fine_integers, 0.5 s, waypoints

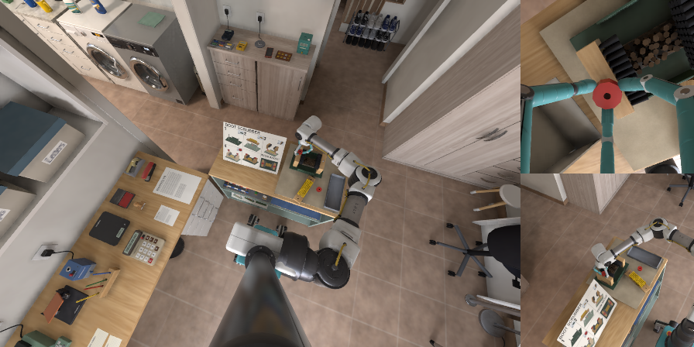R 647 -47 145, 1 0 -100, -86 -52 -1, 29, tips 0 -21 198, 19 10 199, -18 11 199. Base. Camera 31 13 1185, 34 13 -93, 34 -94 0
64678,-4710,14468,-27307,15435,-88,2936,0,-2122,19846,1862,1000,19898,-1792,1073,19854,0,0,0

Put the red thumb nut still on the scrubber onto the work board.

55532,-5871,17468,-24195,20049,-16,1463,0,-860,19507,-43,-95,19194,-58,97,19248,1,62,1
